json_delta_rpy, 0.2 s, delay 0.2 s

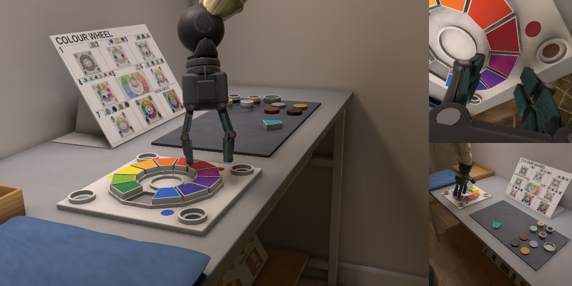R 596 -43 65, -19 24 -95, -78 -62 0, 58. Camera 143 639 343, 52 -80 -30, -85 -53 -3

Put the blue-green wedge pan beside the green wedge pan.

{"arm": {"position": {"x": 6.2, "y": -53.4, "z": 5.0}}}
